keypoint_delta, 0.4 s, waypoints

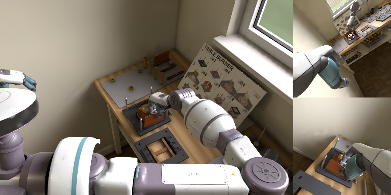R 38 1003 780, -13 99 -1, -51 -6 86, 0, tips 22 48 152, 33 65 154, 10 65 154. L -543 843 754, 0 100 1, -87 0 -48, 58, tips 21 -19 153, 30 -97 154, 6 -97 155. Base. Camera 1100, 0 75 66, 100 0 0

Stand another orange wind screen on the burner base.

R493505496514502508514502508t503527488i497488494m497487493 L500500500501500499500500500t500500500i500500500m500500499 B500500500
